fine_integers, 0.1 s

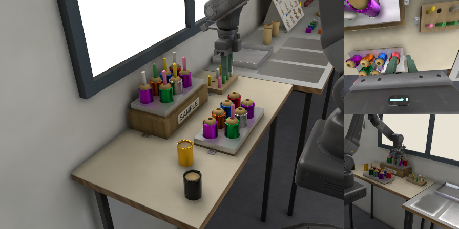R 486 -136 149, 0 1 -100, 0 -100 -1, 27. Base. Camera 60 863 607, 48 -72 -50, -85 -52 -7
48606,-13558,14887,-31330,-38,17,2672,0,0,0

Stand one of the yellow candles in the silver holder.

51285,-18359,13715,-31397,-37,-44,2672,4,13,1
